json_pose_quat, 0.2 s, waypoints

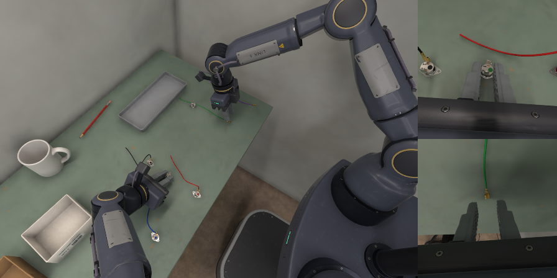R 512 -212 893, -31 -3 -95, 8 -100 0, 24. L 558 89 867, -7 -77 -63, -100 8 0, 15. Camera 359 269 1548, 21 -47 -86, -84 -53 8
{"right": {"position": [0.512, -0.212, 0.893], "rotation": [0.008, 0.987, 0.041, -0.156], "gripper": 0.024}, "left": {"position": [0.558, 0.089, 0.867], "rotation": [0.317, 0.612, -0.665, 0.289], "gripper": 0.015}}

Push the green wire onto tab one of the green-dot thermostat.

{"right": {"position": [0.513, -0.212, 0.881], "rotation": [0.009, 0.987, 0.045, -0.156], "gripper": 0.015}, "left": {"position": [0.558, 0.089, 0.866], "rotation": [0.317, 0.614, -0.664, 0.288], "gripper": 0.000}}
